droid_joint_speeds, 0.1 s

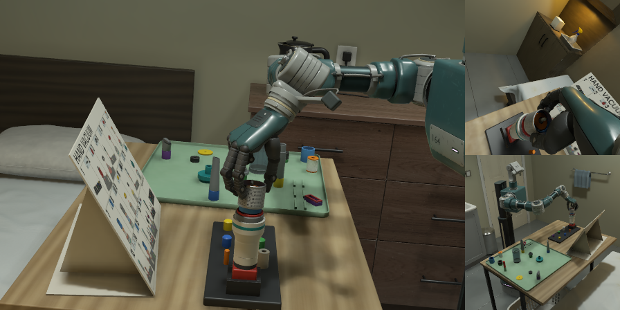R joints 89 8 -78 87 57 -82 59, 572 165 214, -1 1 -100, 94 34 0, 41, tips 15 17 124, 24 73 126, 6 73 125, -10 42 56, -22 42 51. Torso joints 643. Base. Camera 880 1192 615, -24 -92 -31, -97 23 7

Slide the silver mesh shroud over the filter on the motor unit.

[-0.03, 0.00, -0.02, 0.00, -0.03, 0.02, 0.01, 0.73, 0.000, 0.000, 0.000, 0.000, 0.000, 0.000, 0.000, 0.000, 0.000, 0.000, 0.000, 0.000, 0.000, 0.000, 0.000, 0.000, 0.000, 0.000, 0.00]
